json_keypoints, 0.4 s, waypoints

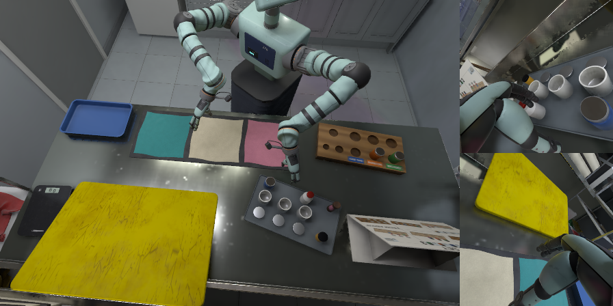R 558 61 195, 0 0 -100, 100 0 0, 81, tips 13 -10 103, 18 89 104, 3 90 105. L 467 475 133, -1 2 -100, -41 -91 -1, 68, tips 13 1 105, 18 -79 105, 3 -80 105. Base. Camera 906 529 1055, -33 -29 -90, -68 73 1
{"right": {"points": [557.8, 61.3, 314.5, 507.3, 61.2, 194.6, 607.9, 61.2, 194.4], "thumb": [12.6, -10.3, 103.3], "index": [17.8, 89.0, 104.3], "middle": [3.4, 89.6, 105.3]}, "left": {"points": [467.4, 472.6, 252.7, 448.6, 434.4, 132.1, 484.6, 514.9, 133.3], "thumb": [13.1, 1.3, 104.5], "index": [18.1, -79.3, 105.2], "middle": [3.5, -79.7, 105.1]}, "base": [0.0, 0.0, 0.000]}

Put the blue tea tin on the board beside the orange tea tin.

{"right": {"points": [557.4, 62.7, 314.3, 507.0, 62.6, 194.3, 607.6, 62.6, 194.2]}, "left": {"points": [520.0, 440.3, 235.7, 503.8, 398.8, 115.7, 535.7, 481.8, 115.6], "thumb": [13.1, 1.6, 104.5], "index": [18.0, -79.4, 105.2], "middle": [3.6, -79.7, 104.8]}, "base": [0.1, 0.0, -0.001]}
